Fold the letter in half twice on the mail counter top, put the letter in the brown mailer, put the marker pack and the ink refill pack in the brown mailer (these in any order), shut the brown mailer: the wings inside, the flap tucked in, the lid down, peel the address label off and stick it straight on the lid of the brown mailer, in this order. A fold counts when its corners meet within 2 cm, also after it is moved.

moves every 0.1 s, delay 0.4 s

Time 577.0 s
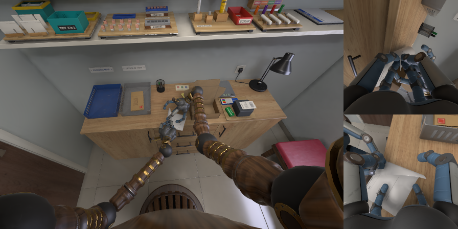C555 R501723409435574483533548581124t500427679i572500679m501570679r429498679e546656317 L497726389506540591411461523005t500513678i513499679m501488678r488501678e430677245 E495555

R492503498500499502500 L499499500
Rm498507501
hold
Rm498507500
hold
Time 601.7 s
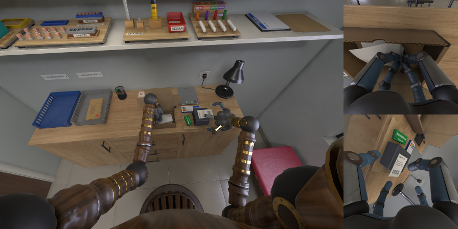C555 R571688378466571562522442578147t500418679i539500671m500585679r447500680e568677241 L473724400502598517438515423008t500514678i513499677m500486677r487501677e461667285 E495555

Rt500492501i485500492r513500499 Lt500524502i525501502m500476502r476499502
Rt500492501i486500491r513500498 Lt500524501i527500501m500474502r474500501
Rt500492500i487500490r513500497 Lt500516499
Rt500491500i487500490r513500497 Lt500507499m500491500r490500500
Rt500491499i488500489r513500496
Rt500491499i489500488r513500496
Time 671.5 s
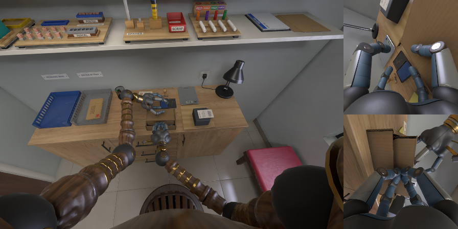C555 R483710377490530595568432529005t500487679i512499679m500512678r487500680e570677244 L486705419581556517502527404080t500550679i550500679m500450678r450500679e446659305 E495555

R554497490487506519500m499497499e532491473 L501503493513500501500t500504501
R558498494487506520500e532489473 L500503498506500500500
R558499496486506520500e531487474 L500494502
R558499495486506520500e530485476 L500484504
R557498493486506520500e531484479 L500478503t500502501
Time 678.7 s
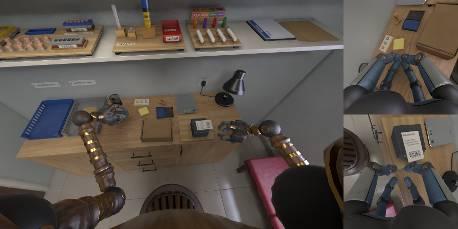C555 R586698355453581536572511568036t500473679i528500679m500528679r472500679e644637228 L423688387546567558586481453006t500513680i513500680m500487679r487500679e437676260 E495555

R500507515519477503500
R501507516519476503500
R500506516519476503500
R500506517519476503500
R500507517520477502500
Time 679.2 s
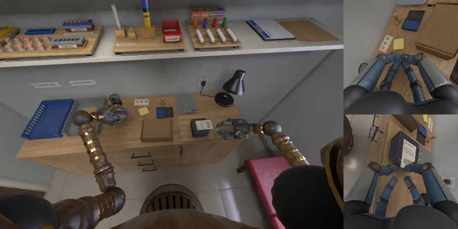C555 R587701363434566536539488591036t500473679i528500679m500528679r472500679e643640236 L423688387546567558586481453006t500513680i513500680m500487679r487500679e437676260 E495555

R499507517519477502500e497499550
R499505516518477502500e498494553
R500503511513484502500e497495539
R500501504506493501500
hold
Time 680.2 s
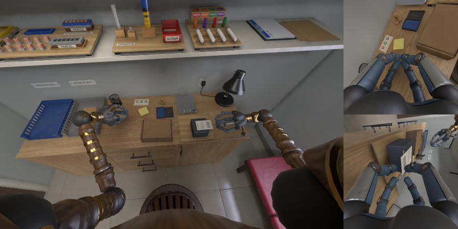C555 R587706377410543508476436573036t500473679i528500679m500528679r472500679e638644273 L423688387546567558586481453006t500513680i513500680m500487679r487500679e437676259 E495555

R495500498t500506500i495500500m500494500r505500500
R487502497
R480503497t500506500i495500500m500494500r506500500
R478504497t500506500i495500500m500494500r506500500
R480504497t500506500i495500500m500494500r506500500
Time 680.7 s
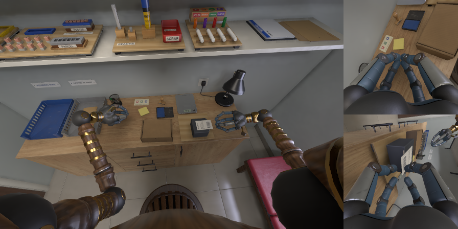C555 R587706378410543508476436573036t500473679i528500679m500528679r472500679e638644273 L423688387546567558586481453006t500513680i513500680m500487679r487500679e437676260 E495555

R486502498t500506500i495500500m500494500r506500500
R493501498t500506499i494500499m500493499r506500499
R496500498t500506499i494500499m500493499r506500499
Rt500505500i495500500m500494500r506500500
Rt500499500i496500500m499499499r505500500
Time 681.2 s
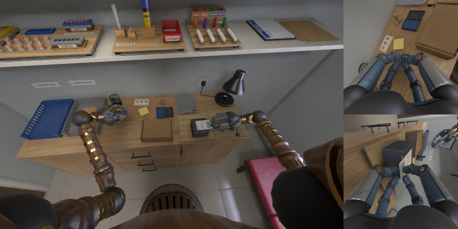C555 R578709377410543508476436573018t500482679i521500679m500519680r480500680e635647271 L423688387546567558586481453006t500513680i513500680m500487679r487500679e437676260 E495555

R498499499t500499499i501500500r506500499
R497499499t500502499i499500499m499497498r503500499
Rt500508497i493499496m499489496r508501495
R498499499t500512494i486500492m499483491r514501491
Rt500515492i482500490m499479488r519501488
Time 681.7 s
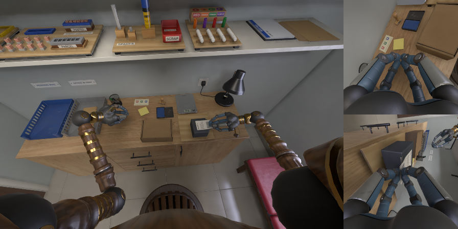C555 R576709377410543508476436573007t500488680i515500679m501514681r487500680e635648271 L423688387546567558586481453006t500513680i513500680m500487679r487500679e437676260 E495555

Rr518500489
Ri483499490
Rt500512493
hold
R497497499500500497500m498480488
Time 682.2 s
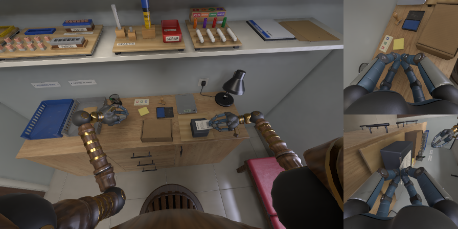C555 R575709377410543508476436573003t500490679i513501678m502512680r490501679e634648271 L423688387546567558586481453006t500513680i513500680m500487679r487500679e437676260 E495555

R495488499499500493500
R491479498499500491500
R487474498499500491500r517499489
R483473497499500493500i484500490
R481472496500500495500t500508495i489500494m498487493r512499493e512487501
R481471496500500496500
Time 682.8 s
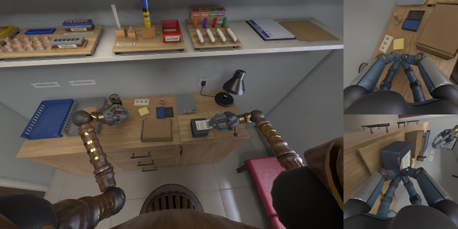C555 R575707377412547508473438573002t500490679i511500678m501512679r490501678e636647270 L423688387546567558586481453006t500513680i513500680m500487679r487500679e437676260 E495555

R480469493t500509495i488499493m499486492r513499492
R478471490500502499500i489499494m499487493r512499493
R474475489501507500500i488499493m498486492r513499492
R469483489501514501500t500508495m498487493r512499493
R462492488501523502500
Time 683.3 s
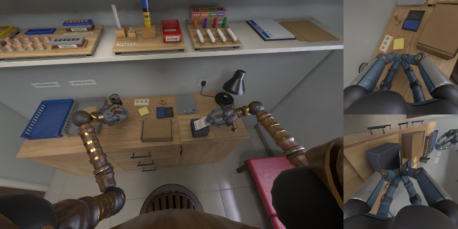C555 R567694376418557507466442574002t500490678i511500678m501512679r490501678e643640268 L423688387546567558586481453006t500513680i513500680m500487679r487500679e437676260 E495555

R460497489501527502500
R463497492501525502500t500510495i486499492m499486492r514499492e483517466
R467498493501522502500t500511494i485500491m499484491r516499491e480516473
R470500493501521502500t500512493i483500489m499482489r517499489e467525471
R470501494501521501500t500510494i485499491m499485491r515499491e455532471
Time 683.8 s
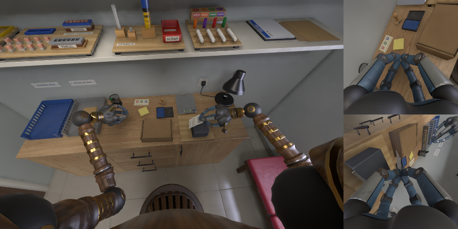C555 R551683371423558525482442580002t500490678i512500678m501512679r490501678e641644256 L423688387546567558586481453006t500513680i513500680m500487679r487500679e437676259 E495555

R471501494501520501500t500511493i484499490m499484490r517499489
R470501495501519501500i485499491m499485491r516499490
R468503496501518500500t500512493i483499489m499483490r517499489
R467505496501517500500
R467506497502517500500t500511494i484499490m499484491r516499490
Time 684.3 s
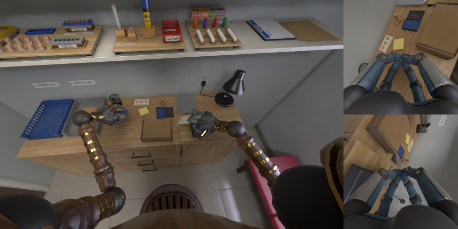C555 R533682369439555557519441578002t500490679i511500678m501511679r490501679e625656238 L423688387546567558586481453006t500513680i513500680m500487679r487500679e437676260 E495555

R467507497502517500500t500512493i483499489m499484490r517499489e460513497
R466508497502516500500m499483490e464512503
R466508497502516500500t500511493i484499490m499485491r516499490e464511508
R464508497502518500500t500508495i488499493m499489494r512499493e463511514
R462509497502519500500t500509495i487499492m499488493r513499492e462511522
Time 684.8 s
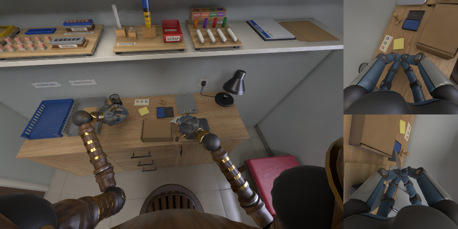C555 R517684368460552576545439565001t500490679i511500678m501511679r490501678e598668228 L423688387546567558586481453006t500513680i513500680m500487679r487500679e437676260 E495555

R460509497502519500500i486499492e461511530
R458509498502520501500t500511494i484499491m499486492r515499491
R457509498503521501500t500512493i482499489m499484491r517499489
R469506498502516500500
R485502498501508500500 L501499499
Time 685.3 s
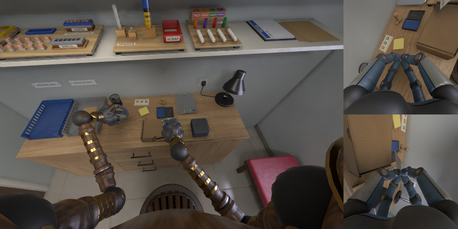C555 R498689368487549586564437545002t500490678i511500678m501511679r490501678e579675234 L423688387546567558586481453006t500513680i513500680m500487679r487500679e437676260 E495555

R497500498t500511494i484499490m499486492r516499491
Rt500509495i487499492m499490494r512499493
hold
hold
hold
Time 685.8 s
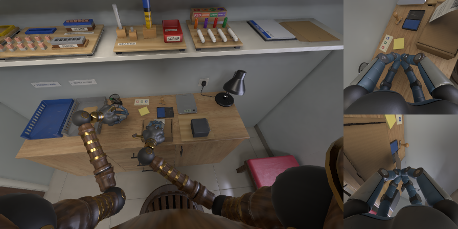C555 R481693367514545588574436521002t500490679i511500678m501511679r490501678e560677251 L424688387546567558586481453006t500513680i513500680m500487679r487500679e438676260 E495555

hold
hold
R502500500
hold
hold
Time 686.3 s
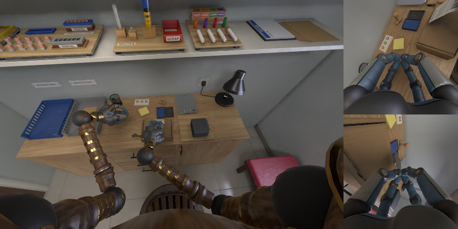C555 R481693367513545588574437521002t500490679i511500678m501512679r490501679e559677251 L424688387546567558586481453006t500513680i513500680m500487679r487500679e438676260 E495555

hold
R502510498 L521501491490506496500
R502520497 L541503484480513492500
R502521494501500500500 L548504485476515491500
R501518491 L548507488478513491500
R501516489501500500500 L549510494486509495500
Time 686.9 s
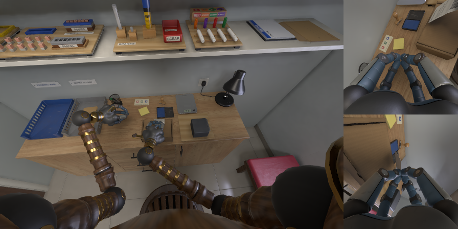C555 R481693368513545588574437521002t500490679i511500678m501512679r490501679e560677251 L424688387546567558586481453006t500513680i513500680m500487679r487500679e438676260 E495555

R501516489 L550513500
R501516490 L550515504
R501515493 L548516507
R501510496 L543515508
L536513507
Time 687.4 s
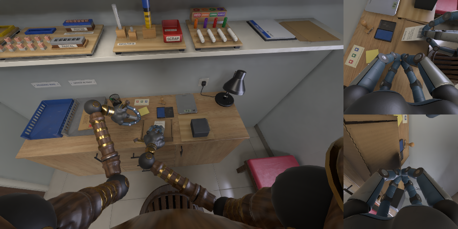C555 R481703364514544589574436520002t500490679i511500678m501512679r490501679e562677248 L448692379565573522571453448006t500513680i513500680m500487679r487500679e441673273 E495555

L521507503
Rt500509494i486499491m499490495
hold
R500500500
R501500501
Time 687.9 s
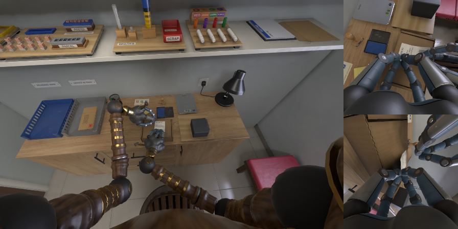C555 R481710362514544589574436520002t500490679i511500678m501512679r490501679e562677248 L472701383565574520570452448006t500513680i513500680m500487679r487500679e444674270 E495555

R501499502 L501499500
R501499502
hold
hold
R500499500
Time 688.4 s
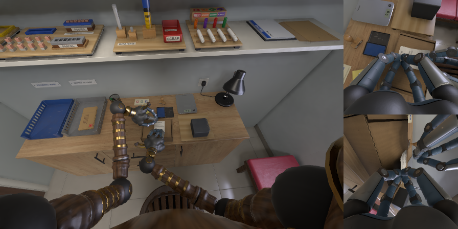C555 R481710362513544589574436520002t500490678i511500678m501512680r490501679e563677248 L473701383565573520571452448006t500513680i513500680m500487679r487500679e444674269 E495555

hold
L503502499
L514514500
L525525500
L520525499
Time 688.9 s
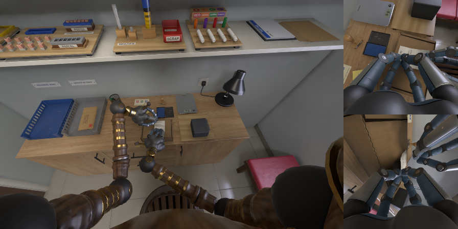C555 R481710363513544589574436520002t500490678i511500678m501512680r490501679e562677248 L474701383565573520571452448006t500513680i513500680m500487679r487500679e444674269 E495555

L508519499
L501510496
Rt500510494i485499490m499489494r513499492 L501505492i499500499
Rt500512493i483499489m498487493r515499491 L501504487t500499499
Rt500513493i481499488m498485492r516499490 L501504483m497498502
